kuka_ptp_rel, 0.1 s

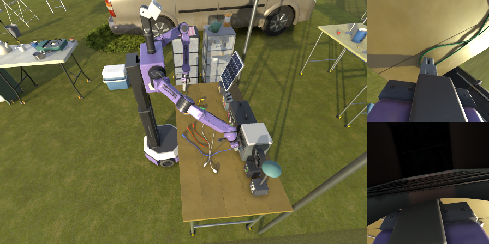R joints 88 63 48 50 -37 -44 -14, 549 -631 53, 36 -2 -93, -7 -100 0, 12. L joints 113 22 15 124 -35 -6 -6, 287 142 18, -18 -37 -91, -50 -76 41, 2. Torso joints 820. Base. Camera 121 -1277 1154, 6 66 -75, 99 -14 -4

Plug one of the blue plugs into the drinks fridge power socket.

R: PTP_REL {A1 0.27, A2 1.12, A3 -0.04, A4 1.98, A5 -0.92, A6 2.82, A7 -0.96}
R: GRIP(0.2)
L: PTP_REL {A1 0.04, A2 -0.02, A3 -0.05, A4 0.09, A5 -0.03, A6 0.11, A7 -0.02}
L: GRIP(5.8)
SET_base({forward -0.2, left 0.0, turn_left -0.05})
